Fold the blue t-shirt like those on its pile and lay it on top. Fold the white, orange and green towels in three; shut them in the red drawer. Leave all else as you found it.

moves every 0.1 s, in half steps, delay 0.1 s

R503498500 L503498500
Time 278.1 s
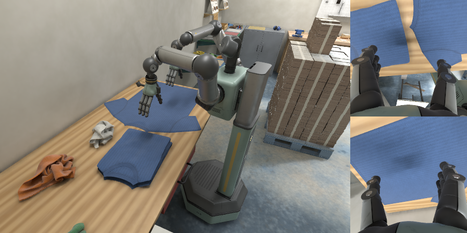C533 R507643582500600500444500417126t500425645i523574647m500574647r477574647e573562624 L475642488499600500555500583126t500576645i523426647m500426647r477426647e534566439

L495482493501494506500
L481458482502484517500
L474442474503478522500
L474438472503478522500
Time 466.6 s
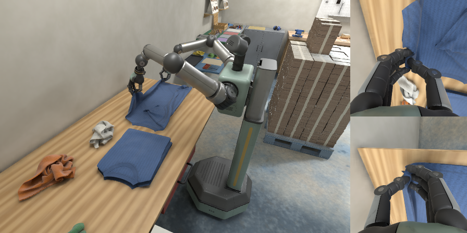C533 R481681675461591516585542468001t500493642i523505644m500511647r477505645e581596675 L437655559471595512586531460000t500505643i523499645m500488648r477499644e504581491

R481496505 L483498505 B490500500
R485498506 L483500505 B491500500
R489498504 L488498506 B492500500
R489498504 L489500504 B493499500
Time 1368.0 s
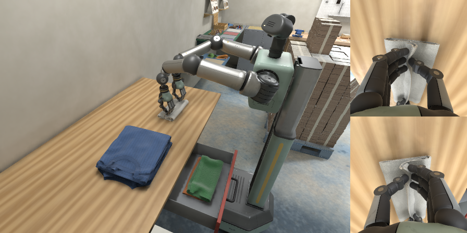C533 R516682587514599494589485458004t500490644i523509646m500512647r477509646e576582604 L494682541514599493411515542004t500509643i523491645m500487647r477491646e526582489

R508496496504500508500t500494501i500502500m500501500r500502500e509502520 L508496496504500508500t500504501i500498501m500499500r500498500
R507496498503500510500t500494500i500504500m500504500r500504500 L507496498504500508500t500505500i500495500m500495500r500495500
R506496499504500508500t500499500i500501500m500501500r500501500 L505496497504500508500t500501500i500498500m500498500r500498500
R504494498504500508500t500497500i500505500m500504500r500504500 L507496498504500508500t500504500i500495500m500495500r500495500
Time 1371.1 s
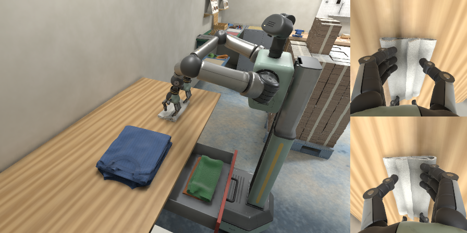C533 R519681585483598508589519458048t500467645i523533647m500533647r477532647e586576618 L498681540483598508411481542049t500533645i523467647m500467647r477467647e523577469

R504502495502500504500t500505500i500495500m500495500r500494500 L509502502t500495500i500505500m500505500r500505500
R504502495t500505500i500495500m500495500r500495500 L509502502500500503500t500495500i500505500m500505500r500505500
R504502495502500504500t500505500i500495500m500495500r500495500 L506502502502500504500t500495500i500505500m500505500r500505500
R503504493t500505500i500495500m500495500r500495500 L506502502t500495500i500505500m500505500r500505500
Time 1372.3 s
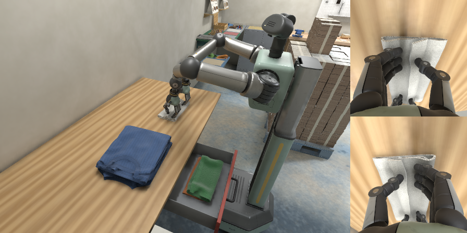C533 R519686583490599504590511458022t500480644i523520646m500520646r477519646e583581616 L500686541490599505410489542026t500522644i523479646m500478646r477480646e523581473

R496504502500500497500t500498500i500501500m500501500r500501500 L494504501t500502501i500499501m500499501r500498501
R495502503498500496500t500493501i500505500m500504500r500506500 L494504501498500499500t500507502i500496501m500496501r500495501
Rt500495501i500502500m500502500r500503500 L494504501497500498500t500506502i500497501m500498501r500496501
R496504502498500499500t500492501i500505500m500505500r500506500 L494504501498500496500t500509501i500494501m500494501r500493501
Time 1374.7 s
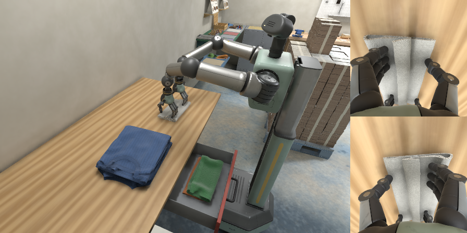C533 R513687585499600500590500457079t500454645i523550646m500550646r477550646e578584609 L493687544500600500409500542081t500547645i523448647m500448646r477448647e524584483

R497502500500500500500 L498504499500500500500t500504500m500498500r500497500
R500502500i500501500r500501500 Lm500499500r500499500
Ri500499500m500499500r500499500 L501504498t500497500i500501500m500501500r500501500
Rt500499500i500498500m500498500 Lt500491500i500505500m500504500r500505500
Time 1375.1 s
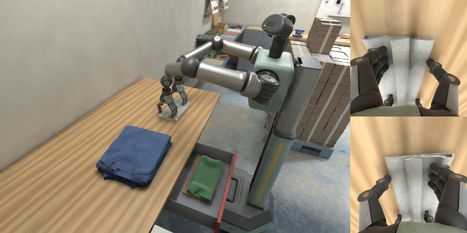C533 R512687586500600499591500458084t500451645i523553646m500553646r477553646e578584608 L492687544501600500409501542087t500550645i523446647m500446647r477446647e524584484

Ri500497501m500497501r500497501 Lt500485500i500508501m500508501r500508501
L501502498
R500502500501500498500t500498500i500499501m500499501 L500502500500500500500
R497500500500500497500t500501500i500497500m500497500r500497500 L497502500498500499500i500505500r500505500
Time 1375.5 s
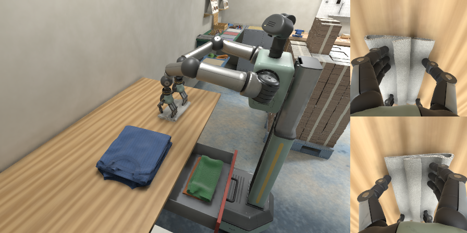C533 R512687586500600499591499458084t500450645i523552647m500552647r477551646e578584608 L493687544501600500409501542070t500538645i523450647m500450647r477451647e524584484

R496500502498500496500t500499500i500499500m500499500r500498500 L496502502498502499500t500497499m500504500
R498500503t500502500i500496500m500496500r500495500 L496500502498500499500t500494498i500509499m500509499r500509499
R498500503498500499500t500503500i500495500m500495500r500495500 L497500500498500499500t500498499i500507499m500507499r500507499
R498498503r500495500 L497500500500500500500t500505501i500505500r500505500
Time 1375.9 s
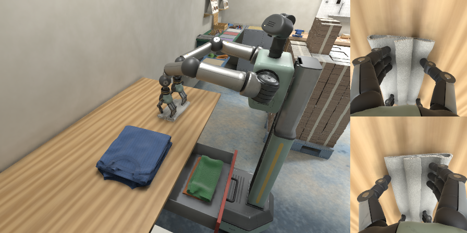C533 R511687586503600498591496458082t500450645i523551647m500550647r477549646e576585606 L492687544504600498409505542061t500534644i523456646m500456647r477456647e525585487

R498498503500500500500i500495500m500495500r500495500 L496500502t500510501i500501500m500501500r500501500
R497500500t500503500i500495500m500495500r500495500 L496500502500500500500t500507500i500503500m500503500r500503500
R497500500501500498500t500502500i500495500m500495500r500495500 L498500503t500504500i500503500
R498500503t500504500i500495500m500495500r500495500 L496500502500500500500t500499500m500502500r500502500
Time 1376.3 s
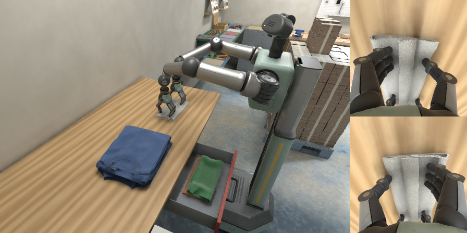C533 R510687586504600498591495458075t500453645i523546647m500545647r477545646e576585605 L491687545505600498409505542065t500540645i523458646m500457646r477458646e526585488

R498500503500500500500t500506500i500495500m500495500r500495500 L497500500t500499500i500504500m500504500r500504500
R499500502498500499500t500504500i500495500m500495500r500495500 L499500502500500500500t500495500i500503500m500503500r500503500
R499498502t500504500i500495500m500495500r500495500 L499500502t500490499i500505500m500505500r500505500
R497498500t500505500i500495500m500495500r500495500 L496500502500500500500t500485498i500507500m500507500r500507500
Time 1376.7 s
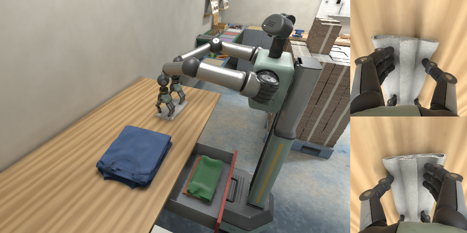C533 R509687587506600497590494458065t500457645i523541647m500540647r477539646e575586603 L490687545505600497409506542060t500538645i523461646m500461646r477461646e526586490

R496498502500500500500i500495500m500495500r500495500 L496500502498500499500t500486498i500508500m500508500r500508500
R498500503498500499500t500506500i500495500m500495500r500495500 L497500500500500497500t500488498i500508499m500509499r500509499
R498500503498500496500i500495500m500495500r500495500 L499500502500500497500t500490498i500509499m500509499r500509499
R496498502t500505500i500495500m500495500r500495500 L497498500498500499500t500492499i500508499m500508499r500508499
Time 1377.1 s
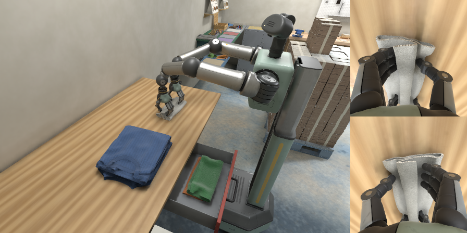C533 R508687588507600496590492458056t500462645i523536647m500535647r477534647e574587601 L488687546507600497410508542039t500524643i523468646m500468646r477468646e527587492

R497498500500500497500t500505500i500495500m500495500r500495500 L497498500498500499500i500507500m500507500r500507500
R499500502t500505500i500495500m500495500r500495500 L497500500498500499500t500496500i500505500r500506500
R498500503497500498500t500505500i500495500m500495500r500495500 L498500503500500497500t500498500m500504500
R498498503497502498500t500506500i500495500m500495500r500495500 L499498502500500497500t500500501
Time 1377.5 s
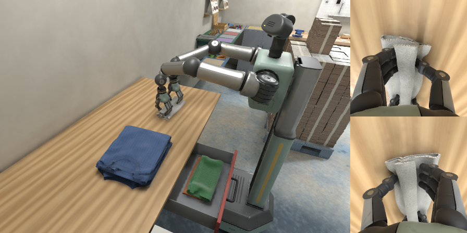C533 R507687588509599496590490458046t500466645i523531647m500530647r477529647e572588597 L488687546509600496410510542026t500519642i523475646m500475646r477476646e528588495

Rt500506500i500495500m500496500 L500498500t500501501
Rt500503500i500498500m500498500r500499500 Lt500502501m500501500
Rt500508498i500496499m500495499r500496499 Lt500502501r500500501
Rt500513496i500493498m500492498r500493498 Li500500501m500500501
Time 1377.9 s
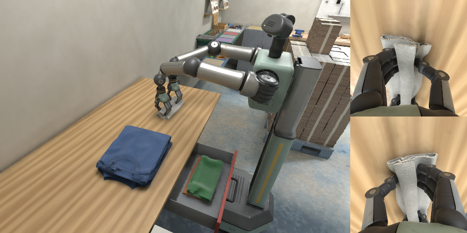C533 R506687588510599495590488458038t500471645i523527647m500526647r477526647e572589595 L487686547510599496410511542026t500520643i523476646m500477646r477477646e528588497

Rt500513496i500493498r500492498 Lt500502501
Ri500494499m500494499r500494499 L503500500
Rt500503500i500497500m500497500r500497500 Li500501500
Rt500500501i500499501m500498500
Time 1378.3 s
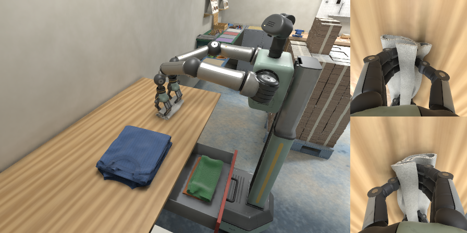C533 R506687588510599495590489458021t500481642i523521645m500520646r477520645e572589595 L487686547510599496410511542027t500521644i523476646m500476647r477477647e528588497

Rt500499502r500499501
Rt500499501m500499500
Rt500499501
hold
R506500499t500499500r500501500 L504500498t500502501
R508500499502500501500t500496500i500503500m500503500r500503500 L505500497500500503500t500505501i500498500m500498500r500498500
R510500497503500502500r500504500 L508500496t500505501
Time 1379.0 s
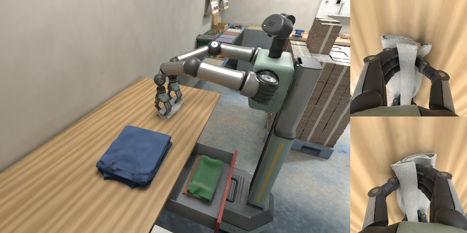C533 R506686588510599495590489458024t500479644i523521646m500520646r477519646e572589596 L487686547510599496410511542027t500521644i523476646m500476647r477477647e528588497

R511500496502498504500t500493501i500507501m500508501r500508501 L509500495500500503500t500509500i500494500m500494500r500494500
R508500496t500496501i500504501m500504501r500505501 L508502496t500505500i500498500m500498500r500498500
R507500498500500503500t500493501i500507501m500507501r500508501 L508502496502500504500t500507500i500495500m500495500r500494500
R508500496502500504500t500497500i500504500m500504500r500505500 L508502496i500498501m500497500r500497500
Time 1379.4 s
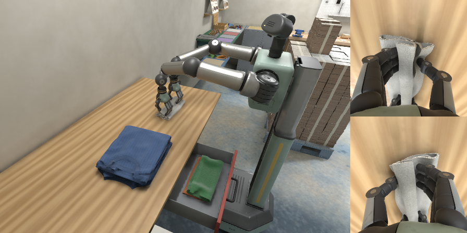C533 R507687588508600496590491458034t500473645i523525647m500525647r477525647e573588599 L488687546508600496410509542037t500528645i523473646m500473647r477474647e527587495

R510500497t500495500i500508500m500508500r500508500 L509500495t500508500i500493501m500493500r500493500
R510500497500500503500t500499500i500504500m500504500r500504500 L509502495502500501500t500506500i500495501m500495500
R508500496500500503500t500496500i500507500m500507500r500507500 L507502495t500508500i500492500m500492500r500491500
R508500496i500504500r500504499 L507502495500500503500r500494500
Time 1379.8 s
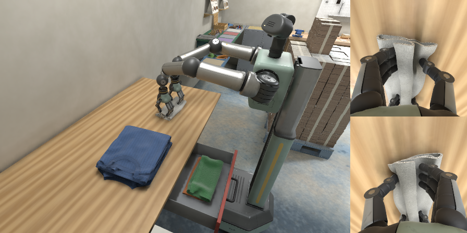C533 R509687587506600497590493458044t500469645i523531647m500531647r477531647e574587602 L489687546506600497410507543048t500534645i523469647m500469646r477469646e526586491

R508500496502500501500t500494500i500507500m500508500r500508499 L507502495t500508500i500491500m500492500r500492500
R508500496t500497500i500504500m500505500r500504500 L509500495r500494500
R507500498t500495500i500507500m500507500r500507500 L509500495502498501500t500509500i500490500m500491500r500491500
R507500498500500503500i500504500m500505500r500504500 L508502496
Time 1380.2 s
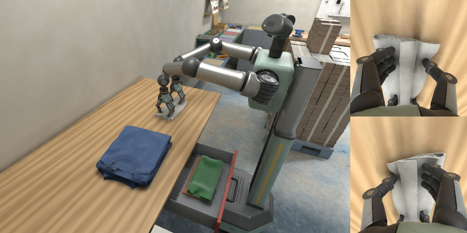C533 R510687587505600498591494458054t500465645i523537646m500537646r477537646e575586603 L490687545505600497410506543061t500540645i523462647m500462646r477462646e526586490

R508500496t500494500i500507500m500508500r500507500 L508502496t500509500i500490499m500490499r500490500
R510500497t500496500i500504500m500505500r500504500 L508502496500500503500t500507500
R508500499t500494500i500507500m500507500r500507500 L507500495t500509500i500491500m500491500r500491500
R507500498502500501500t500496500i500504500m500504500r500504500 L507500495t500505500i500493500m500493500r500492500
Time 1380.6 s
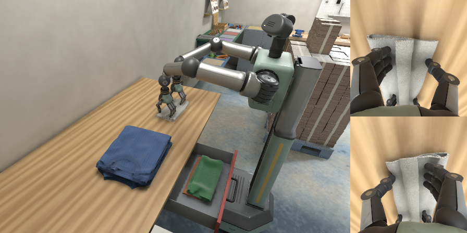C533 R511687586504600498591495458065t500460645i523542646m500542646r477542646e576586605 L491687545504600498409504542078t500548645i523453646m500453646r477453646e525585488

R508500496t500494500i500507500m500507500r500507500 L508500496t500501500i500493500m500493500r500493500
R508500496500500503500i500504500m500505500r500504500 L508500496502500501500t500501500i500494500m500494500r500493500
R508500496t500493500i500507500m500507500r500506500 L508500496i500495500m500495500
R507500498t500492500i500509500m500509500r500508500 L508500496m500497500
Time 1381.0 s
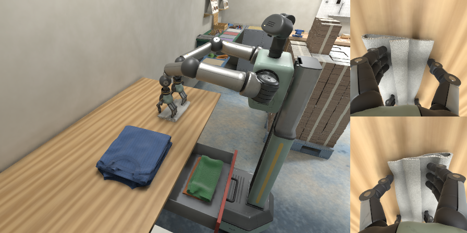C533 R512687586503600498591496458075t500455645i523548646m500548646r477548646e576585607 L492687544503600498409504542089t500552645i523445646m500445646r477446646e525585486

Rm500509499r500508500 Li500499500m500499500r500499500
Li500501500m500501500
Li500502500m500502501r500501500
R503500500502500501500i500501500m500501500r500501500 Li500503500m500503501r500503500
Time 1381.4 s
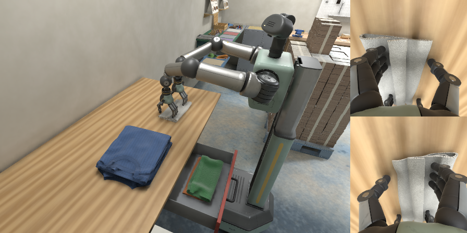C533 R512687585503600498591496458090t500448645i523556646m500556646r477555646e577585607 L493687544503600499409504542092t500553645i523443646m500443646r477443646e525585485

Ri500499500m500499500r500499500 Li500504500m500504501
Ri500498500m500498500r500498500 Li500504501m500505501r500504500
Ri500497500m500497500r500497500 Li500504501m500505500r500504500
Ri500496500m500496501r500497501 L501498498500500503500i500504501m500502500
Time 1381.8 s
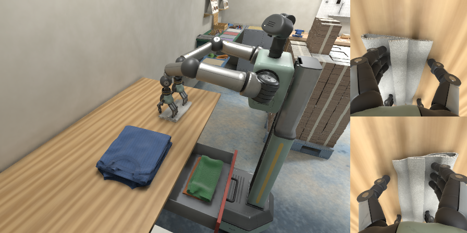C533 R512687585503600499591497458090t500448645i523555646m500556646r477555646e577585607 L493687544504600498409504542089t500553645i523446646m500446647r477446646e525585485

Ri500496500m500496501r500496500 L502494497502500504500t500498500i500504500m500504500r500504500
Ri500496501m500496502r500496501 L507490495503498505500i500502500m500501500
Ri500496501m500496501 L508488493503498505500t500502500i500501500r500502501
Ri500496501 L508488493502498504500t500499500i500503500m500502500r500504501
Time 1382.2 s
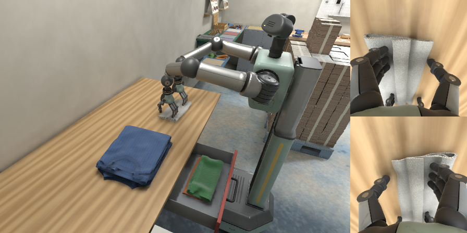C533 R512687585503600499591497458088t500447645i523553646m500553647r477552647e577585607 L494686543501600500409501541086t500552645i523449646m500449647r477449646e524584483

Rm500497500r500497500 L507492495t500497500i500505500m500505500r500506500e501490498
Ri500497500 L507496498t500496500i500505500r500505500
L507498498498500499500t500496500i500505500m500505500r500505500
Rm500498500 L507500498t500494500i500505500m500505500r500505500
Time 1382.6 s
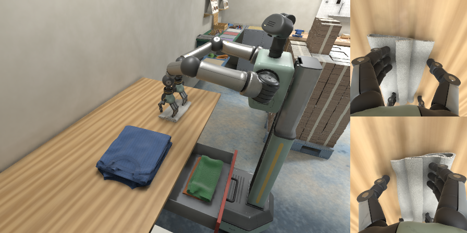C533 R512687585503600499591497458086t500447645i523551647m500551647r477550647e577585607 L495684542500600500409500541080t500550645i523453646m500453647r477454647e524581481

L507500498500500497500t500492500i500505500m500505500r500505500
Rr500499500 L507500498500500497500t500490500i500505500m500505500r500505500
L504500498498500499500i500505500m500505500r500505500
Rm500499500 L506498499498500499500t500496500i500505500m500505500r500505500
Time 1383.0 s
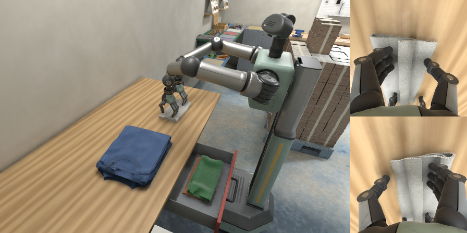C533 R512687585503600499591497458086t500447645i523550647m500550647r477550647e577585607 L496685542502600499409502541067t500543645i523459646m500458647r477460647e524582481

Ri500499500 L507498498500500497500t500496500i500505500m500505500r500505500
Rr500500501 L505500497500500497500t500495500i500505500m500505500r500505500
Rr500500501 L505500497i500505500m500505500r500505500
Rr500500501 L507500498498500496500t500495500i500505500m500505500r500505500
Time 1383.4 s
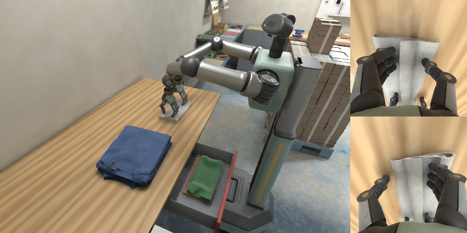C533 R512687585503600499591497458086t500447645i523550647m500550647r477550647e577585607 L497685541503600499409504541057t500538645i523464646m500464647r477465647e524582481

Rm500499500r500500499 L504502498495500491500t500495500i500505500m500505500r500504500
Ri500499500m500500499r500500499 L501504498491500485500t500495500i500505500m500505500r500505500
Ri500500501 L502504501492500484500t500495500i500505500m500505500
L502504501494500485500i500502500m500502500
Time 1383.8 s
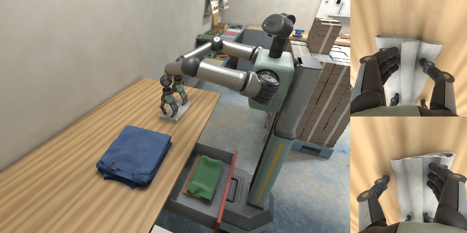C533 R512687585503600499591497458086t500447645i523550646m500551646r477551646e577585607 L497686541512599494409513540046t500533645i523470647m500469647r477470647e525583485

Rm500500501 L499500502496500492500t500491498i500504499m500505499r500505499
Lt500486496i500507498m500507498r500508498
Ri500500499 L500502500t500487497i500507499m500508499
L499500502498500499500t500490497i500506499m500506499r500506499
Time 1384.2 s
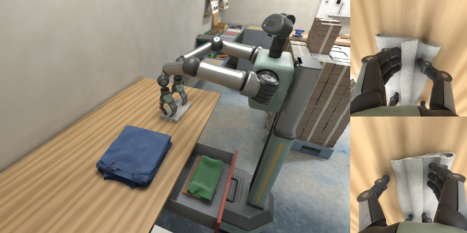C533 R512687585503600499591497458086t500447645i523551647m500551647r477551646e577585607 L497686542517598492410519540031t500524643i523475645m500475646r477476646e526585491

L499498502t500493499i500505500m500505500r500505500
L499498502t500494499i500505500m500505500r500505500
L497500500501500498500i500505500m500505500r500505500
L497500500t500495499i500505499m500505499r500505499
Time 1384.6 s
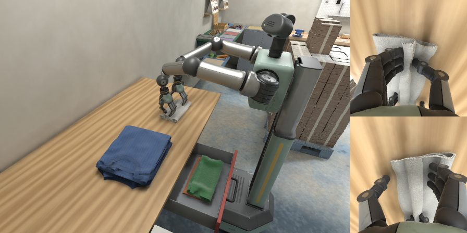C533 R512687585503600499591497458086t500447645i523551646m500551647r477551646e577585607 L496686542518598492410520540016t500515641i523481645m500481645r477482645e527586493

L498500499498500499500t500495499i500505499m500504499r500504499
L500498500m500504499r500504499
Ri500499501r500500501 L500498503500500503500t500496500i500503500r500503500
L497496500502500504500i500503500m500503500r500503500
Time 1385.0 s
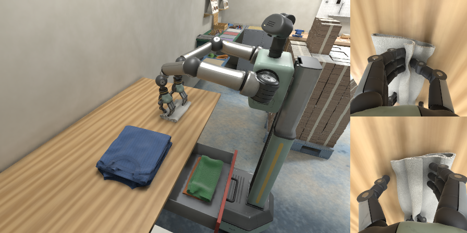C533 R512687585503600499591497458086t500447645i523551646m500551647r477551646e577585607 L495686543519598491411521540008t500511641i523486644m500486645r477487644e528587495

L498496499502500504500t500497500m500503500
R503500500 L500498500503500505500t500497500i500503500m500504500r500503500
L500498500503500505500i500503500r500503500
Rm500500499 L500498500502500504500t500496499i500503500m500504499r500503500
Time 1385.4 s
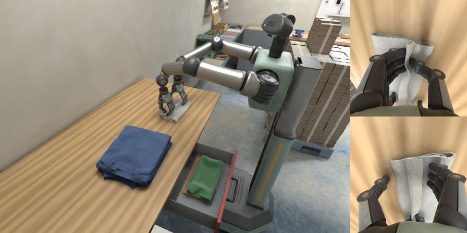C533 R512687585503600499591497458086t500447645i523551647m500551647r477551647e577585607 L494686543515599493410516540005t500509641i523488645m500487645r477489645e527586493

L500498500502500504500i500504500m500505499r500503500
L500498500502500504500t500495499r500503500
Rr500500499 Li500503499m500506498
Lt500495498i500503499m500506498r500503499
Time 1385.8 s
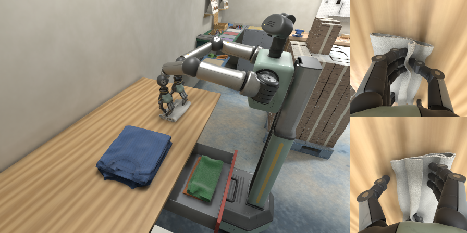C533 R512687585503600499591497458086t500447645i523551647m500551646r477551647e577585607 L493686543512599495410514540004t500508642i523490645m500487646r477492645e526586491

Ri500500499 Lt500494498i500504499m500507498r500503499
Rm500499501
hold
Lm500508498
